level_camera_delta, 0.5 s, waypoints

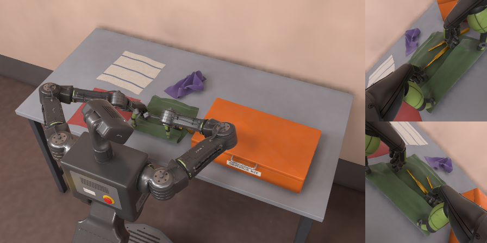R -93 1525 1326, -4 100 -3, 21 4 98, 54, tips 15 11 124, 21 82 125, 4 80 125, -13 81 122, -28 83 110. L -243 1527 1397, 0 100 -7, -66 -5 -75, 55, tips 15 -11 124, 21 -82 125, 4 -81 125, -13 -81 122, -27 -83 110. Base. Camera 1562, -2 74 67, 100 2 0

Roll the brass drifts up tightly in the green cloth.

R507500516504499499501t500501500i500500500m500501500r500501500l500502500 L508500516503500497501t500499500i500499500m500498500r500500500l500500500
